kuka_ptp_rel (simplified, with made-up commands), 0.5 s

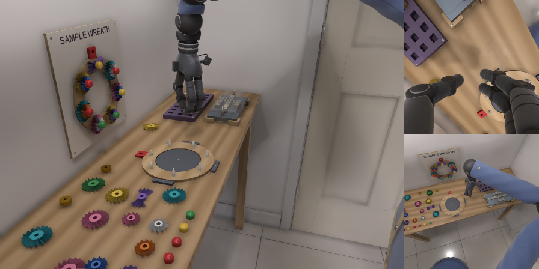R joints 119 36 -118 101 -73 18 -3, 798 -217 105, 5 1 -100, -91 40 -4, 30, tips 0 -27 176, 15 25 178, -15 26 178. Torso joints 509. Base. Camera 218 540 478, 51 -74 -45, -83 -56 0

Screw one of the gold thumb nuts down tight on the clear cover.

PTP_REL {A1 -0.99, A2 -9.37, A3 1.88, A4 -1.32, A5 2.62, A6 0.14, A7 26.32}
GRIP(30.1)
